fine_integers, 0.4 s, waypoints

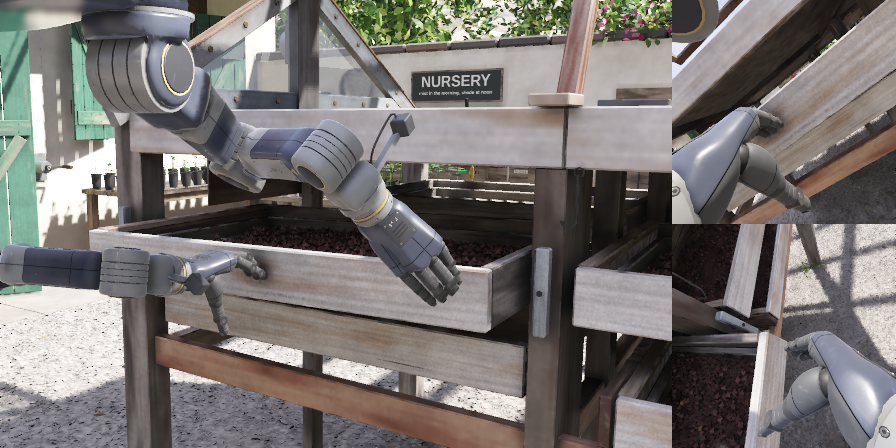R 377 -442 960, 82 31 -48, 1 -85 -52, 96, tips 15 -12 123, 21 106 124, 4 106 125, -13 107 122, -28 104 102. L 370 -114 852, 65 -4 -76, -76 6 -65, 96, tips 15 12 123, 21 -106 124, 3 -104 126, -13 -105 122, -28 -104 102. Camera -521 -880 1149, 83 54 -14, 54 -84 0
37665,-44192,96027,-23245,3319,-12261,9600,1495,-1204,12306,2111,10565,12424,396,10633,12532,-1253,10669,12162,-2814,10437,10222,36993,-11382,85186,-17495,18805,-6932,9600,1506,1225,12298,2092,-10551,12424,336,-10402,12562,-1255,-10491,12193,-2815,-10438,10221

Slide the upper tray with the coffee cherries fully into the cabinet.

40506,-47810,93990,-22493,1744,-15522,9600,1492,-1200,12307,2112,10562,12425,393,10631,12533,-1256,10665,12164,-2815,10434,10224,42530,-11352,85053,-17417,18747,-7009,9600,1501,1195,12310,2104,-10625,12433,430,-10779,12504,-1196,-10843,12161,-2816,-10435,10223
